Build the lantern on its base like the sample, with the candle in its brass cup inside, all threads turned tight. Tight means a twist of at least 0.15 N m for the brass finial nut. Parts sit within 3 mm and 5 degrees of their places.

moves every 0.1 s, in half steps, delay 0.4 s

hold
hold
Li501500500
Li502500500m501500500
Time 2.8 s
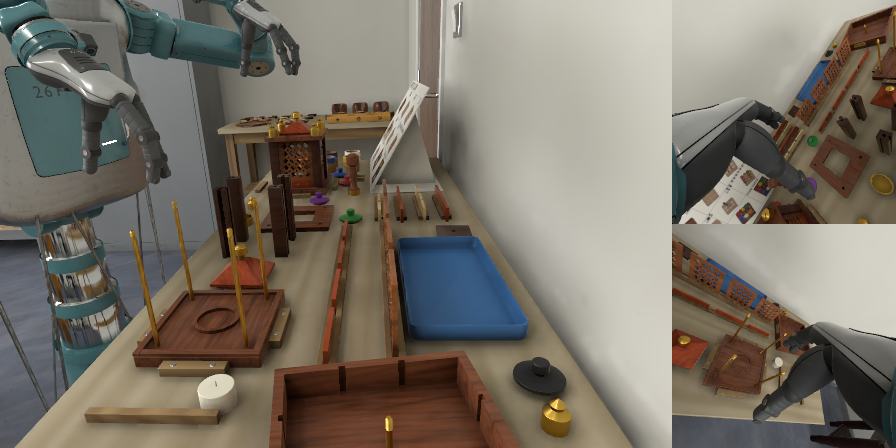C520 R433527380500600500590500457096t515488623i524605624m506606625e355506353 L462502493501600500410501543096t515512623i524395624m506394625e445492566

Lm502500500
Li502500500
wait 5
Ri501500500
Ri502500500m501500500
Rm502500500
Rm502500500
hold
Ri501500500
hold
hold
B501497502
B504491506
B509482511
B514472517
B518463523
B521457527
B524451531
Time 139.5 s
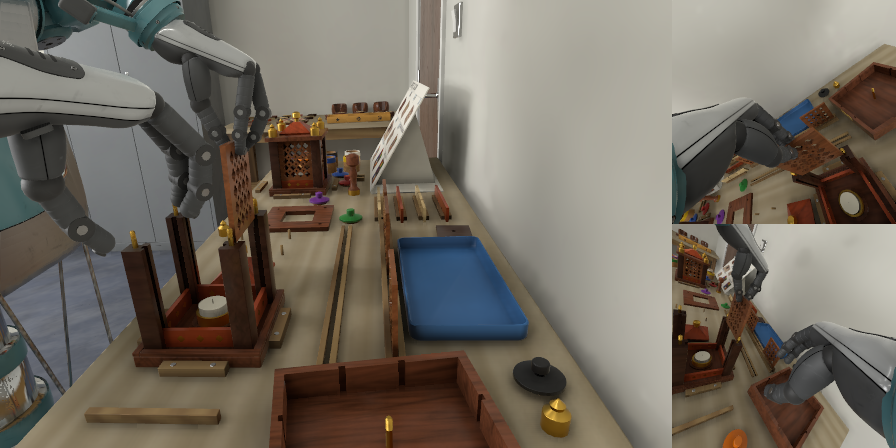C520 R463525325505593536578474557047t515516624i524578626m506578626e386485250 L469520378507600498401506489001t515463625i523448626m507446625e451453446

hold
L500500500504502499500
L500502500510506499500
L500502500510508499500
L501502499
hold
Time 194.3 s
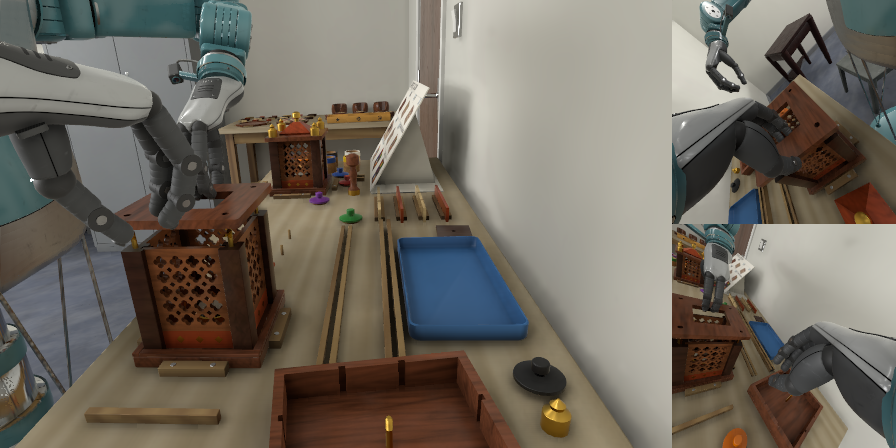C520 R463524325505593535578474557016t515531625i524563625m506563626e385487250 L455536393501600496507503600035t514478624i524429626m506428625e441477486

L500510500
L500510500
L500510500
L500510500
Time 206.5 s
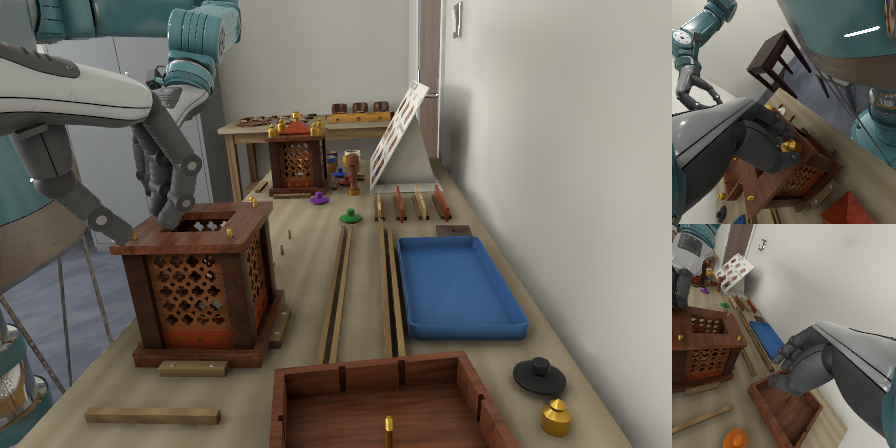C520 R463524325505593535578474557016t515531625i524563625m506563626e385487250 L441538394501600499528500596017t516471624i524439626m506439625e441477486

L500500500500606500500e529500407
L500500500500606497500
L500500500500606497500
L500500500501606499500e512490412
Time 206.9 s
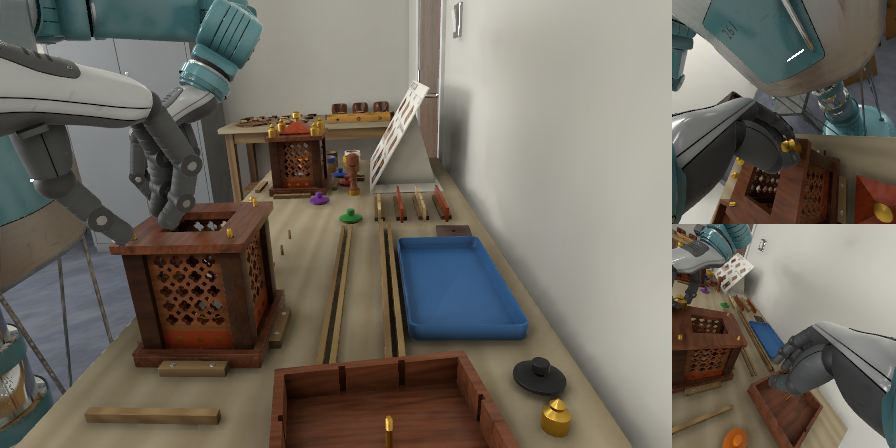C520 R463525325505593535578474557016t515531625i524563625m506563626e385487250 L441538394500600499584501554017t516470624i525439626m506439625e448481472

L501500499500606500500
L501500499499606499500e504464429
L501500499499602499500e499444436
L501500499500590497500e496442448
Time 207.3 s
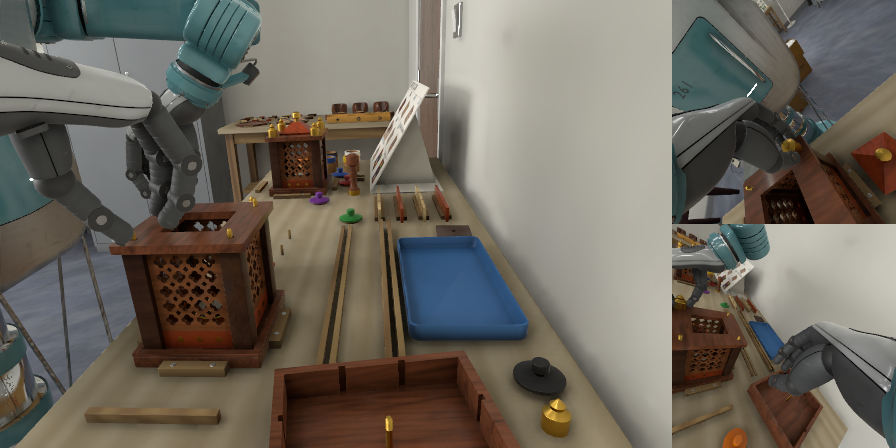C520 R463524325505593535578474557016t515531625i524563625m506563626e385487250 L441538394500600499598500481017t516471624i525439625m506439625e453481453

L501500499500574497500
L501500499500544500500
hold
hold
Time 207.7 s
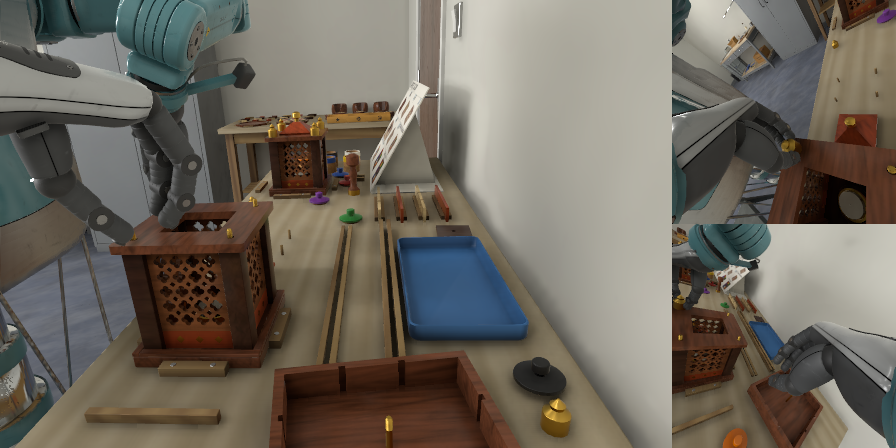C520 R463524325505593535578474557016t515531625i524563625m506563626e385487250 L441539394499600499559500419017t516470624i525438626m506439625e454474439

hold
Lt500491498i498506498m500503499
L501498499t500499500i500501500m500501500
Lt500501500i500499500m500499500
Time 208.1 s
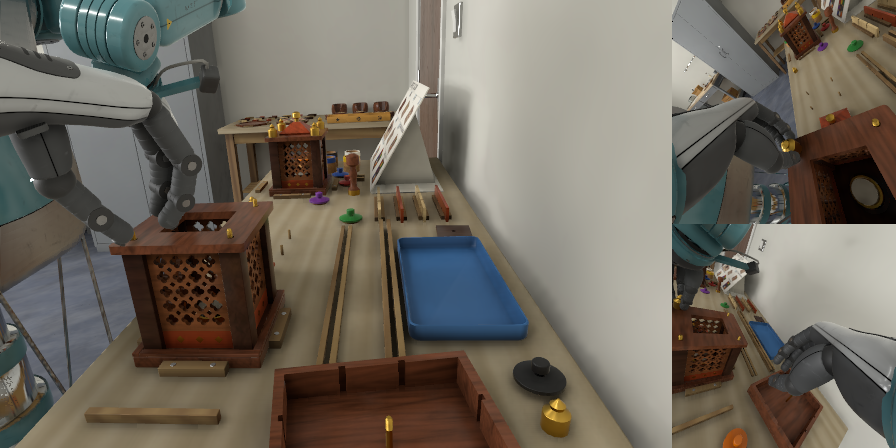C520 R463524325505593535578474557016t515531625i524563625m506563626e385487250 L441539394499600501527501404017t516470624i525438626m506439625e453470434

Lt500502500i500499500m500499500
L501498499t500502500i500498500m500498500
L500494500499500499500t500503500i500498500m500498500
L500478500t500508500i500490499m500491499
L499460501500498500500t500512500i499486499m500485499
L498452510500490500500t500509500i499489500m500488500e498464516
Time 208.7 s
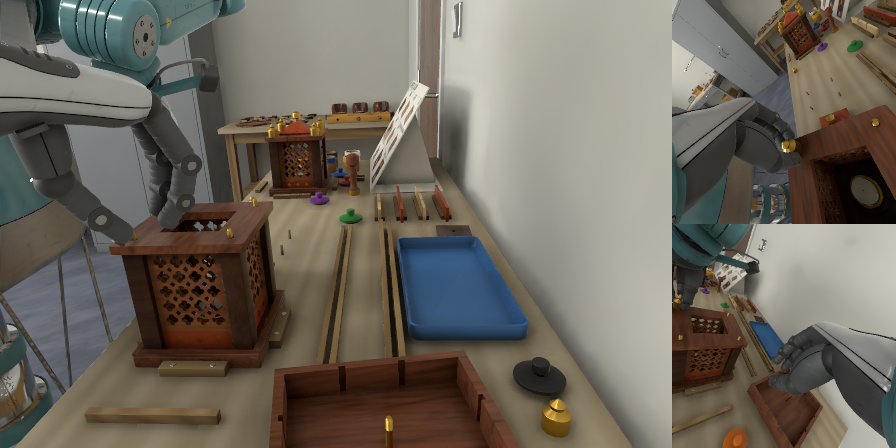C520 R463524325505593535578474557016t515531625i524563625m506563626e385487250 L441538393499600500527501404021t516472625i525436626m506437626e453470434

L501456524500480500500e497452528
L501476547500460500500e497456554
L501500569500442500500e498482581
L499518582500432500500e496508605
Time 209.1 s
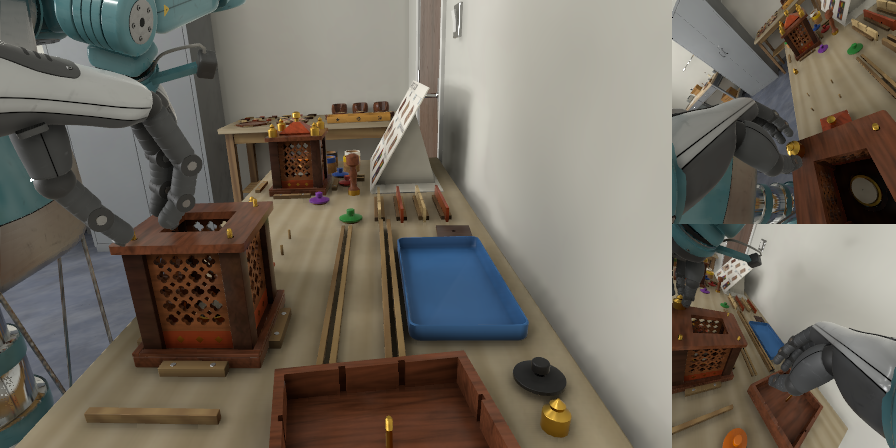C520 R463524325505593535578474557016t515531625i524563625m506563626e385487250 L441534393500600500528500404036t516479625i525428625m507428625e453468435

L500526586499428501500e489518612
L499528585500428503500e479518616
L499530585501428501500e468518618
L499530585501428501500e456524618
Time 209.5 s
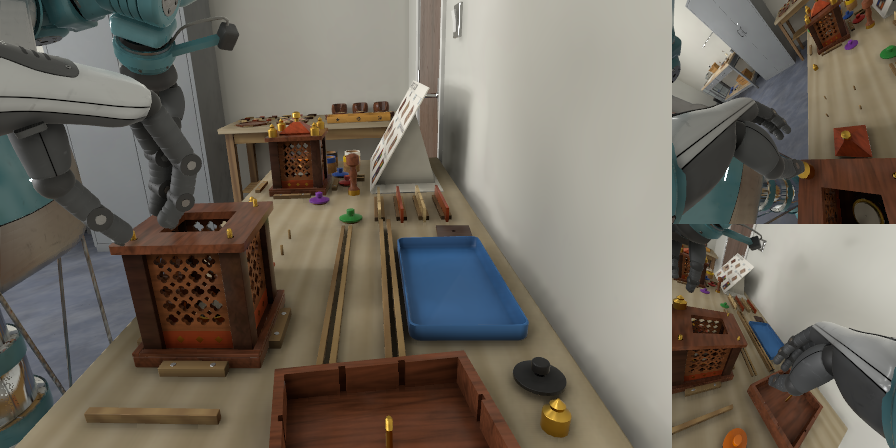C520 R463524325505593535578474557016t515531625i524563625m506563626e385487250 L441529402501600500552499415047t516484625i524422626m507422625e453460445

L499530585500428500500e445526615
L499530585500428500500
L500530586501428501500
L500530586501428501500
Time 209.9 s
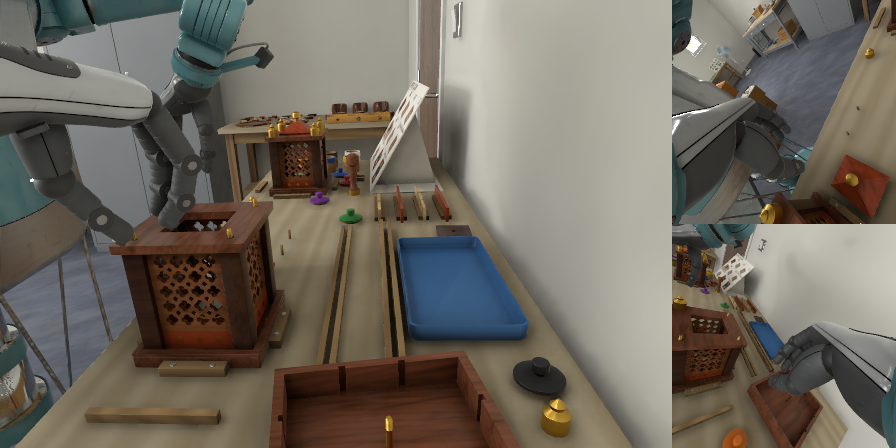C520 R463524325505593535578474557016t515531625i524563625m506563626e385487250 L441534420500600499588500452047t516484625i524422626m507422625e449464470

L499528585500428500500
L499528585501428499500
L499530585501430499500
L500530583500430500500
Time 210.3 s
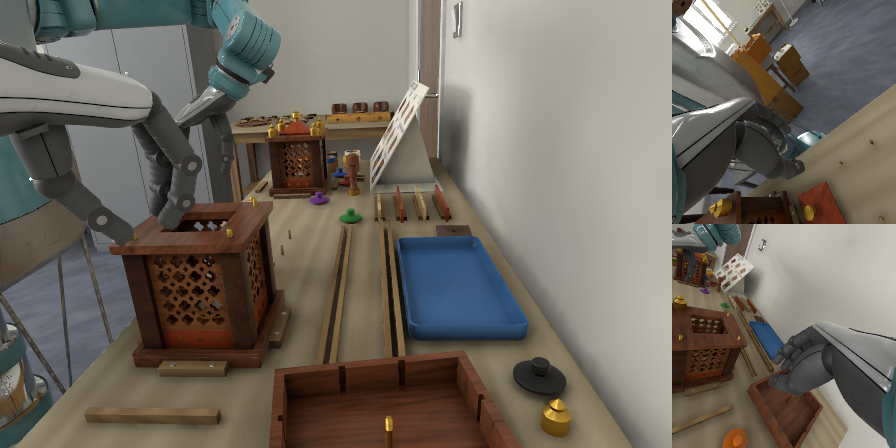C520 R463524325505593535578474557016t515531625i524563625m506563626e385487250 L441541438500600499600500502047t516484625i524422626m507422625e435469493

L500530583500428500500
L499530585501428501500
L500530586501428501500
L502528585500428500500
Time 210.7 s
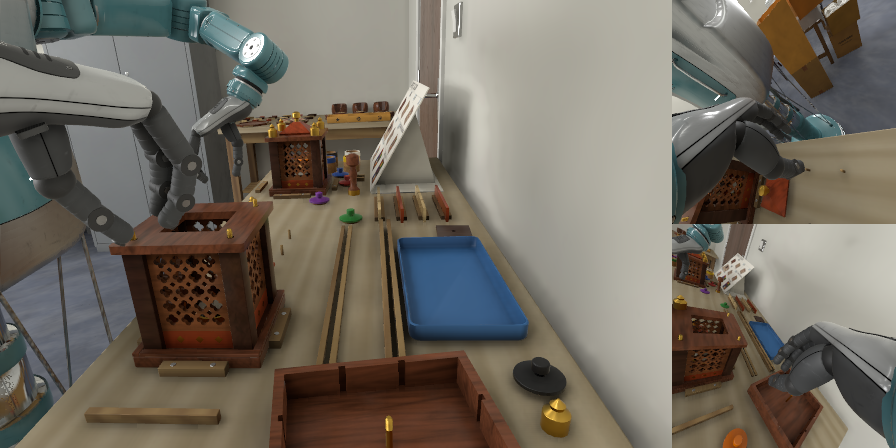C520 R463524325505593535578474557016t515531625i524563625m506563626e385487250 L441547456500600500585500552047t516484625i524422626m507422625e416474509

L500528583500428500500
L499530585501430499500e432508508
L499530585501430499500e436508503
L500528583500428500500e443508502
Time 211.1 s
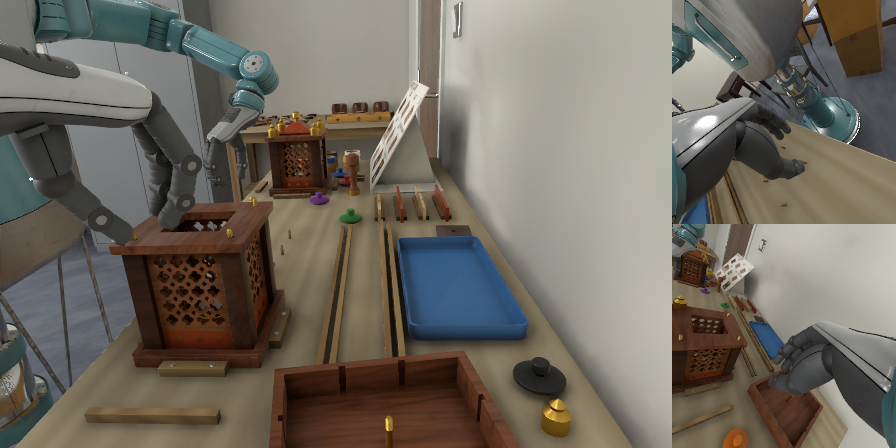C520 R463524325505593535578474557016t515531625i524563625m506563626e385487250 L441553473499600499548501588047t516484625i524422626m507422625e397476517

L500528583500428500500e452508499
L498530583501430501500
L499528579503434500500
L499522562501448499500
